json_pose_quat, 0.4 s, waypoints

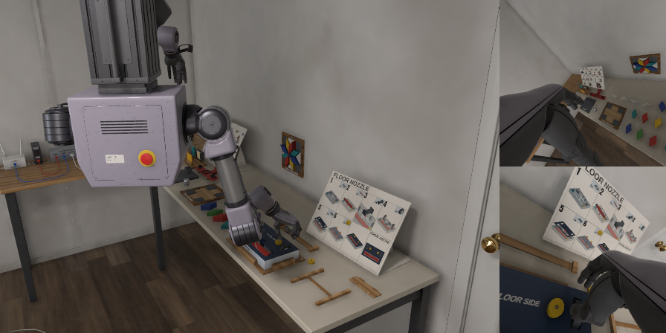R 356 -462 92, 0 -2 -100, 22 -98 2, 37, tips 15 21 124, 23 73 125, 5 73 125, -11 40 66, -27 38 60. L 643 -31 668, 0 0 -100, -100 0 0, 96, tips 15 12 123, 26 -105 124, 5 -106 125, -16 -106 122, -40 -102 103. Base. Camera -1198 -352 967, 94 2 -35, 1 -100 -2
{"right": {"position": [0.356, -0.462, 0.092], "rotation": [0.010, 0.994, 0.108, 0.000], "gripper": 0.037, "thumb": [0.015, 0.021, 0.124], "index": [0.023, 0.073, 0.125], "middle": [0.005, 0.073, 0.125], "ring": [-0.011, 0.040, 0.066], "little": [-0.027, 0.038, 0.060]}, "left": {"position": [0.643, -0.031, 0.668], "rotation": [0.000, -0.707, 0.707, 0.000], "gripper": 0.096, "thumb": [0.015, 0.012, 0.123], "index": [0.026, -0.105, 0.124], "middle": [0.005, -0.106, 0.125], "ring": [-0.016, -0.106, 0.122], "little": [-0.040, -0.102, 0.103]}, "base": [0.000, 0.000, 0.000]}

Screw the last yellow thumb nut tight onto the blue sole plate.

{"right": {"position": [0.324, -0.516, 0.090], "rotation": [0.009, 0.927, 0.375, 0.001], "index": [0.023, 0.072, 0.125], "ring": [-0.011, 0.041, 0.066]}}
